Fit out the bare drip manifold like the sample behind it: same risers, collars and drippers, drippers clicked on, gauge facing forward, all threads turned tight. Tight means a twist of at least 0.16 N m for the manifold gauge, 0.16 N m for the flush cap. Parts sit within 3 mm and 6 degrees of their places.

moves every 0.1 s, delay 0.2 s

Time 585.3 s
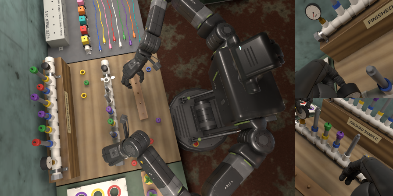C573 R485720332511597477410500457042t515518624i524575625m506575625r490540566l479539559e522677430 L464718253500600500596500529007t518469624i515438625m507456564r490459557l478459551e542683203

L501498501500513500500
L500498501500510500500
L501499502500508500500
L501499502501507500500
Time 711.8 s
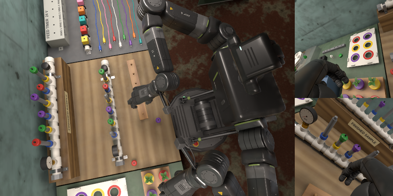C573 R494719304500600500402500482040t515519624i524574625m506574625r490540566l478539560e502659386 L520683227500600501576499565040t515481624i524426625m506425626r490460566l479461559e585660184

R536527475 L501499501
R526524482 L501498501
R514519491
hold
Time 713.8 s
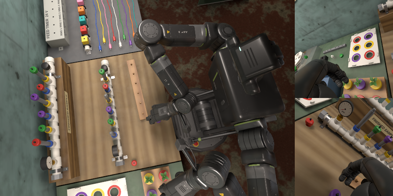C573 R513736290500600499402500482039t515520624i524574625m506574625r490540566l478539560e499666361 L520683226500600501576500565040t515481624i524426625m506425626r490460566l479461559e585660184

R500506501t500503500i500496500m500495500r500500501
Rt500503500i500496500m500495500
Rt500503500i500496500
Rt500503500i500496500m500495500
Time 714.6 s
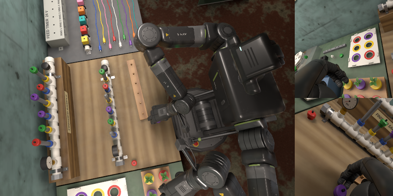C573 R513742291500600500402500482021t515529625i524565625m506564626r490540566l479539560e499669360 L520683226500600501576500566040t515481624i524426625m506425626r490460566l479461559e585660184

R497481502t501516495i499495498m500493497r500500497l500500497
R488468506t501514496r500500497
R475460510i499493498m499492498r500500497l501500497
R462458515r500500497
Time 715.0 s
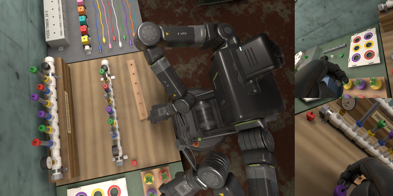C573 R512739291500600500402500482019t515530624i524564626m507564625r490540565l479539558e499667361 L520683226500600501576499565040t515481624i524426625m506425626r490460566l479461559e585660184

R455461518t501513497r500500497l501501498e505483543
R452465519t501514496m500493497r500500497l500500498e506487540
R451467519e506488535
R450468519t501515496i499492498m500493497r500501497l500500498
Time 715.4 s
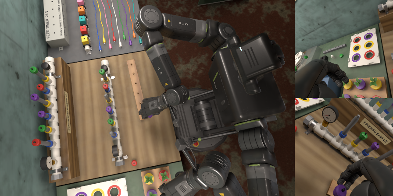C573 R500725296500600499402500482018t515530624i524564625m506563626r490540561l479539555e500661375 L520683226500600500576500565040t515481624i524426625m506425626r490460566l479461559e585660184

R449469520l500501498
R450469520t501517495m500492497
R450469520i498492497r499501499l500501499
R452470519t501518494i498491497m500491496l500501499e505495512
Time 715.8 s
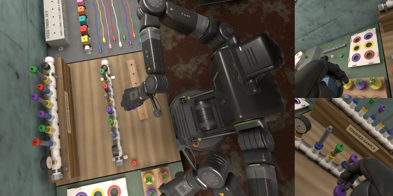C573 R478711304501600500402500482018t515530624i524564625m506563625r490541558l479540552e503657389 L520683226500600501576500565040t515481624i524426625m506425626r490460566l479461559e585660184

R451470519t502519494r500501499
R459478517r500501499l500501499
R470492513
R483502508r500501499
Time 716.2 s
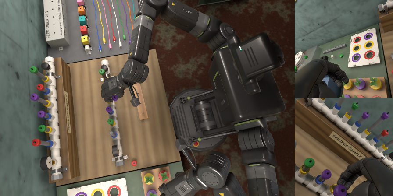C573 R459700311501600499402500482018t515530624i524564625m506563625r490542557l478541551e505656393 L520683226500600500576500565040t515481624i524426625m506425626r490460566l479461559e585660184

hold
hold
hold
hold
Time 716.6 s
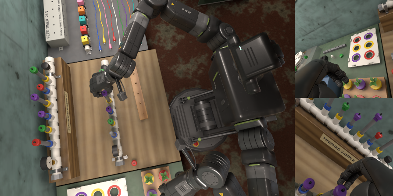C573 R453700313501600499402500482018t515530624i524564625m506563625r490543556l478542551e504658393 L520683226500600500576499565040t515481624i524426625m506425626r490460566l479461559e585660184

R500499501
R500499500
R500500499
R500502498
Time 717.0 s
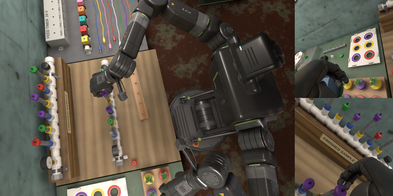C573 R453700313500600499402500482018t515530624i524564625m506563625r490543556l478542551e504658393 L520683226500600500576500565040t515481624i524426625m506425626r490460566l479461559e585660184

R500504499
R501505500
R501506501
R501505501
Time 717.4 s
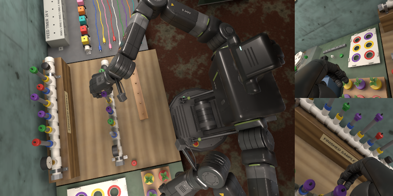C573 R452701312500600499402500482018t515530624i524564625m506563625r490543556l478542551e504658392 L520683226500600501576500565040t515481624i524426625m506425626r490460566l479461559e585660184

R501503501
hold
hold
Rt501514496i499493498m500494498
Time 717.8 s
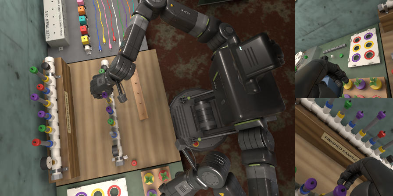C573 R453703312500600499402500482018t515530624i524564625m506563625r490543556l478542551e504659393 L520683226500600500576500565040t515481624i524426625m506425626r490460566l479461559e585660184

R500498502t500504499i500498499m500498499
Rt500499500i500501500m500501500
Rt500499500i500501500m500501500
R501498501t500498500i500502500m500502500
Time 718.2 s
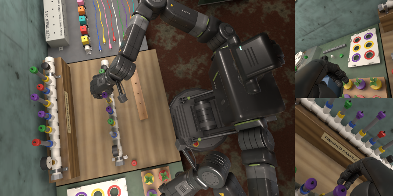C573 R452703313500600499402500482020t515529624i524564625m506564625r490543556l478542551e504659393 L520683226500600500576500565040t515481624i524426625m506425626r490460566l479461559e585660184

Rt500498500i500503500m500502500
Rt500494500i500506500m500507500r500499502l500499501
Rt500494500i499506500r500499504l500498504
Rr500498507l501497504
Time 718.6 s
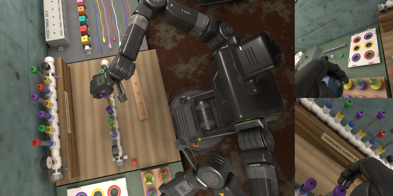C573 R453703313500600499402500482027t515526624i524568625m506567625r490542556l478542551e504659393 L520683226500600500576500565040t515481624i524426625m506425626r490460566l479461559e585660184

R501496501r500499506l501499505
R501490501
R501487501t500506500i500495500m500495500r500500504l500500504
R501489500
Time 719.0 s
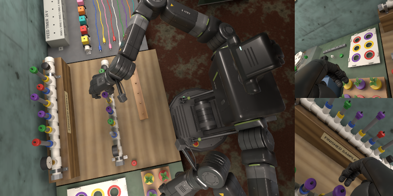C573 R453702313500600499402500482035t515522624i523572625m506572625r490540563l479539556e504659393 L520683226500600500576500565040t515481624i524426625m506425626r490460566l479461559e585660184

Rm500495500
Rt500504500i500495500m500495500
R501500502t500504500m500495500
Rt500504500i500495500m500495500
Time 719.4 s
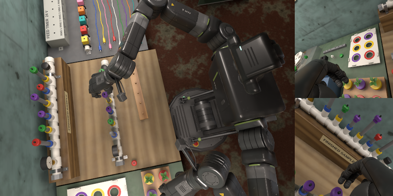C573 R453699312500600499402500482024t515527624i523567625m506567625r490540566l478539559e504658392 L520683226500600500576500565040t515481624i524426625m506425626r490460566l479461559e585660184

Rt500504500i500495500m500495500
Rt500504500i500495500m500495500
Rt500504500i500495500m500495500
Rt500504500i500496500
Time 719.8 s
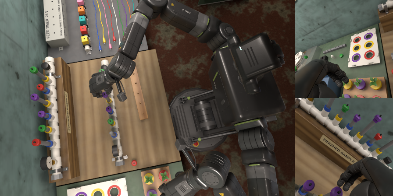C573 R453699313500600499402500482013t515532624i523561625m506560626r490540566l478539559e504658392 L520683226500600500576500565040t515481624i524426625m506425626r490460566l479461559e585660184

Rt500505499i500497499m500497499r500500499
Rt500502500i500499500m500500499r499500500
R501501501
R501503501m500501500
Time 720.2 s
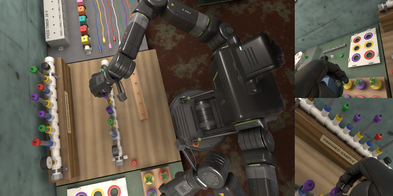C573 R453699313500600499402500482003t515537624i523556625m506556625r490540566l478539559e504658392 L520683226500600500576500565040t515481624i524426625m506425626r490460566l479461559e585660184

R501506501m500500501
R501506501r501500500
R501508501
R501511501e498502499
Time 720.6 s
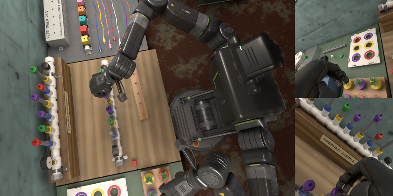C573 R453700312500600499402499482004t515537625i524557625m506555624r490540566l478539559e504658393 L520683226500600500576500565040t515481624i524426625m506425626r490460566l479461559e585660184

R501513501m500502502e499502499
R501515501
R501518501t500502500m501503503
R501520501501500498500m501504503
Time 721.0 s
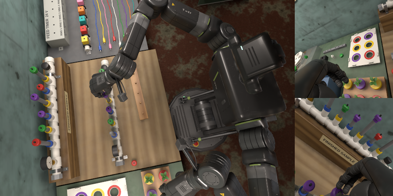C573 R453700312499600499402499482004t515536625i524556625m506554624r490540566l478539559e504658392 L520683226500600500576500565040t515481624i524426625m506425626r490460566l479461559e585660184

R501521501 L499499501
R499500501501500499500t500501500m501506504 L498500501
Ri500498499m501507504
Rt500499500m501508504
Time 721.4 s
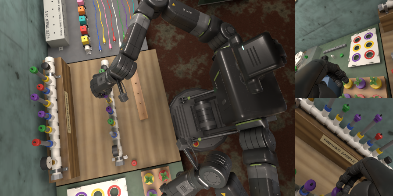C573 R453701312499600499402499482001t515539624i524558626m506553624r490540566l478539559e504658392 L521683227500600500576500565040t515481624i524426625m506425626r490460566l479461559e585660184

Rt500499500m500507503
Rt500499500m500508504
Rm500508504
R502497501500500499500t501495500i500504500m500512503
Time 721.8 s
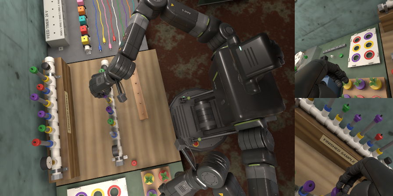C573 R452700312499600500402499482002t515538624i524556625m506555625r490540566l478539559e504658392 L520683226500600501576500565040t515481624i524426625m506425626r490460566l479461559e585660184

R503488499i500505500m500513503
R510486491500498499500t500495500i500506500m500514502
R520491480500495500500t500491500i500508500m500507499
R530503469500491500500t500487500i500512500m500507497e498496485
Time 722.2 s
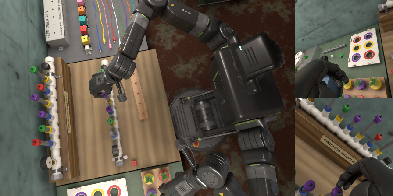C573 R453698312500600500402500482014t515534624i524560625m506566628r490540566l478539559e504657392 L519683226500600500576499565040t515481624i524426625m506425626r490460566l479461559e585660184

R535511461500488500500t500488500i500511500m500505498e496499479
R536517457500486500500m500503499e495501475
R536519455500485500500
R533518454499485500500
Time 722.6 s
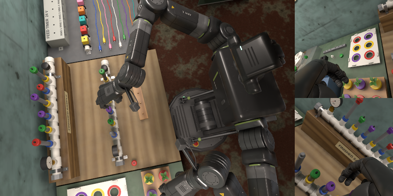C573 R464700299500600500405500470037t515521624i524573625m506574625r490540566l478539559e503655386 L520683226500600500576500566040t515481624i524426625m506425626r490460566l479461559e585660184

R530517452499484500500
R525518449499483500500e495512461
R520518447500483500500e498510459
R515519446500483500500
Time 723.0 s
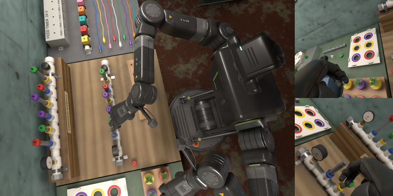C573 R477708278500600500414500448040t515520624i524574625m506574625r490540566l478539559e501659371 L520683226500600500576500565040t515481624i524426625m506425626r490460566l479461559e585660184

R512518445499483500500
R509521446499483500500
R506524447499485500500
R504530452499486500500e506535458
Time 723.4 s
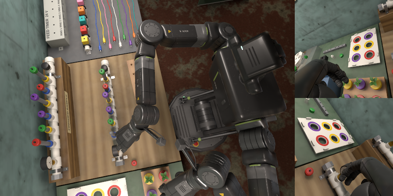C573 R481714259501600500426501432040t515520624i524574625m506574625r490540566l478539559e500663358 L520683226500600500576500566040t515481624i524426625m506425626r490460566l479461559e585660184

R504538460499488500500e506539464
R503540474499490501500e505534476
R502536487499494501500
R501524496499497501500
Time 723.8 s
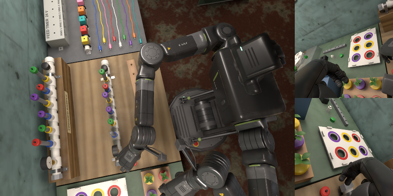C573 R483727242501600500440501420040t515520624i524574625m506574625r490540566l478539559e502675342 L520683226500600501576500566040t515481624i524426625m506425626r490460566l479461559e585660184

hold
hold
R500499501
hold
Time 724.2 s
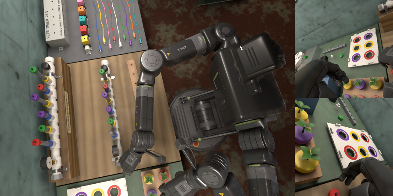C573 R483736239500600500443500418040t515520624i524574625m506574625r490540566l478539559e503682339 L520683227500600500576500565040t515481624i524426625m506425626r490460566l479461559e585660185

Rt500502500i500499500m500498500
R502506502t500503500i500500501m500499500e500509500
R502514502t501508499i499497500m500497499r500500498l501500499e500519500
R503518502t500503500i500497500m500497500r499500500l501500500e500521500
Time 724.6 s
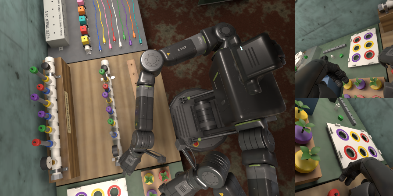C573 R483736239500600500443500418037t515521624i524574625m506573625r490540566l478539559e503683339 L520683226500600501576500565040t515481624i524426625m506425626r490460566l479461559e585660184

R501513502t500503500i500494500m500496500
R501506502t499502500m500496500r500500501l500500501
Rt500503500i500495500m500496500
R501499501t500503500i500494500m500496500
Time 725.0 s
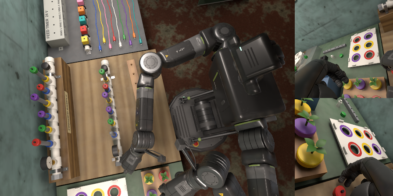C573 R483742240501600500443500418029t515525624i524569625m506570625r490540566l479539559e503688339 L520683226500600501576500565040t515481624i524426625m506425626r490460566l479461559e585660184

Rt500503501i500495500m500496501
Rt500503500i500495500m500496500
Rt500498500i500500499m500495500
Rt500502500i500498500m500499500
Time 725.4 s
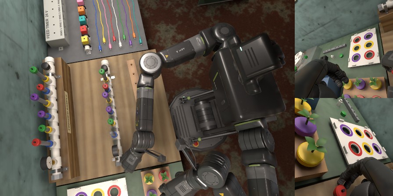C573 R483742240500600500443500418022t515528625i524564626m506565626r490540566l479539560e503689339 L520683226500600500576500565040t515481624i524426625m506425626r490460566l479461559e585660184

R501495501t501510498i499495499m500497499r500500499l500500499
R501484501500502500500t501518495i499492498m500495497r500500497l500500497
R501470501500506500500i499492497m500494497l501500497
R500456502500511500500i499491497m500493497r500500497
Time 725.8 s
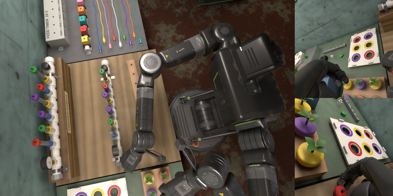C573 R483741240500600500443500418020t515528625i524563626m506563626r490540565l479539559e503688339 L520683226500600500576500565040t515481624i524426625m506425626r490460566l479461559e585660184

R499449504500515500500t502515496i498490497r500500497l501501497e504467495
R496447508500517500500
R492449513500519500500t502516495m499492497r500500497l500500498
R488455519500520500500t502517495r500500497l500500498
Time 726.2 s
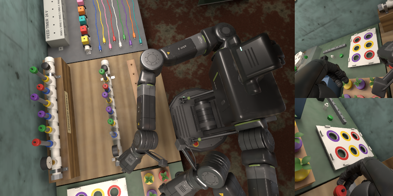C573 R483725240500600500431500428018t515529624i524563625m506563625r490540561l479540555e503680338 L520683226500600500576500565040t515481624i524426625m506425626r490460566l479461559e585660184

R483460524500520500500l500500498
R481466529500519500500i498490497r500501498l500501498
R477471534500520500500t503518495i498489497r499501498
R475477538501520500500l500501499e498483516
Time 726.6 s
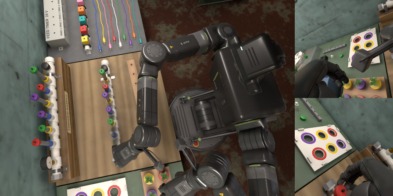C573 R478709247500600499415500447018t515529624i524562626m506563625r491540558l479540553e504670340 L520683226500600501576499565040t515481624i524426625m506425626r490460566l479461559e585660184

R472480540501519500500t503519494r499501499l500501499
R472483541500517500500t502519494m500492497
R474487538500514500500i498488496r500502499
R481497529500509500500t502520494
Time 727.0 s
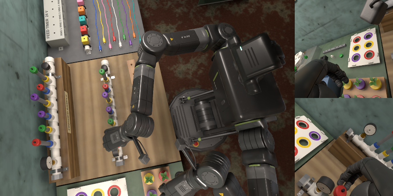C573 R468700261501600500404500471018t515530624i524563626m506563625r490541557l478541551e503663346 L520683226500600500576500565040t515481624i524426625m506425626r490460566l479461559e585660184

R490504517501504500500
R496505508501502500500m500491497
R499501503
hold
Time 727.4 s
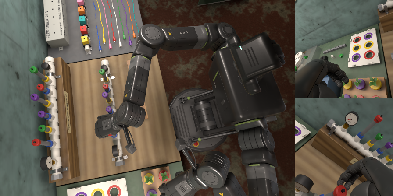C573 R461700271501600500402501482018t515530624i524563626m506563625r490543556l478542551e501663353 L520683227500600500576500565040t515481624i524426625m506425626r490460566l479461559e585660184

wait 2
R501500502
R500501501
R500502501
R500504501
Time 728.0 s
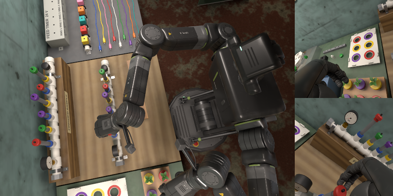C573 R461700271501600500402501482018t515530624i524562626m506562625r490543556l478542551e501663353 L520683226500600500576500565040t515481624i524426625m506425626r490460566l479461559e585660184

R501505502
R501506502
R501504501
R501502501
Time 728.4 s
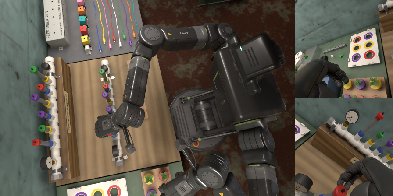C573 R461702271501600500402501482018t515530624i524562626m506562625r490543556l478542551e501664354 L520683226500600501576500565040t515481624i524426625m506425626r490460566l479461559e585660184

R501500501
hold
hold
R501499501t501513496i499492497m500494497
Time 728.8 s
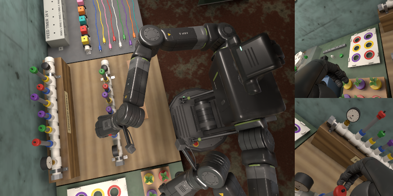C573 R461703271501600500402501482018t515530624i524562626m506562625r490543556l478542551e501665354 L520683226500600500576500565040t515481624i524426625m506425626r490460566l479461559e585660184

R501498501t500503499i500498499m500499499
Rt500499500i500501500m500501500
Rt500499500i500502500m500502500
Rt500499500i500502500m500502500
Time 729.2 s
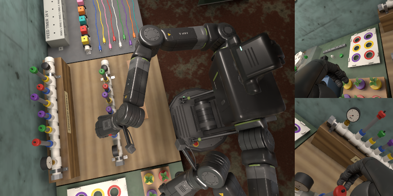C573 R461703271501600500402501482020t514528624i524563626m506563625r490543556l478542551e501665354 L520683226500600501576500565040t515481624i524426625m506425626r490460566l479461559e585660184

Rt500498500i500503500m500502500
Rt500494500i499507500m500506500r500499502l500499501
Rt501494500i500508500m500507500r500500504l501497503
Ri500505500r500499503l501498505
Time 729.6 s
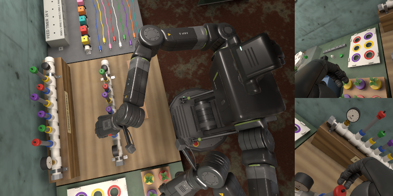C573 R461703271501600500402501482025t514526624i524566626m506566625r490543556l478542551e501665354 L520683226500600500576500565040t515481624i524426625m506425626r490460566l479461559e585660184

R501496501r500498506
R501490501r500498505l500500502
R501487501t500506500i500494500m501495500r500499505l500500504e503492499
R501489502r500500503e503491500
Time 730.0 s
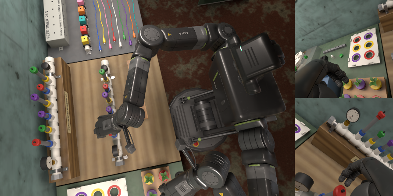C573 R461702271501600500402501482036t515521624i524572626m506572625r490541562l479539556e501665354 L520683226500600500576500565040t515481624i524426625m506425626r490460566l479461559e585660184

R501494502i500494500m500495500e502494500
R501498502t500505500i500494500m500495500
Rt500504500i500494500m500495500
Rt500504500i500494500m500495500
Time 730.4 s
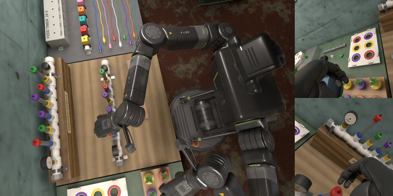C573 R461699271501600500402501482023t515527624i524565626m506566625r490540566l479539559e502662353 L520683226500600501576500566040t515481624i524426625m506425626r490460566l479461559e585660184

Rt500504500i500493500m500495500
Rt500505500m500495500
Rt500505500m500495500
Rt500503500m500499500
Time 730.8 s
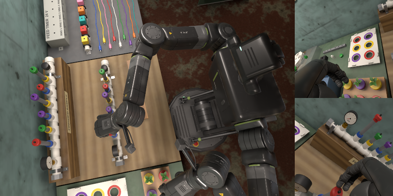C573 R461699271501600500402501482010t516533625i524557626m506559626r490540566l479539559e502662353 L520683226500600500576500565040t515481624i524426625m506425626r490460566l479461559e585660184

Rt500505499i499497499m500497499
Rt499502500i500500499m500499500
R501501501i500501500
R501503501
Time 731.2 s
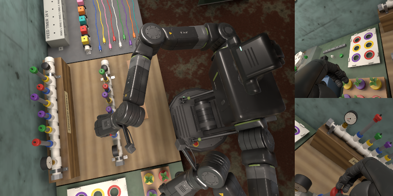C573 R461699271501600500402501482003t516537624i523555625m506556625r490540566l479539559e502662353 L520683226500600500576500565040t515481624i524426625m506425626r490460566l479461559e585660184

R501506501
R501507501
R501509501
R501511501m500502502
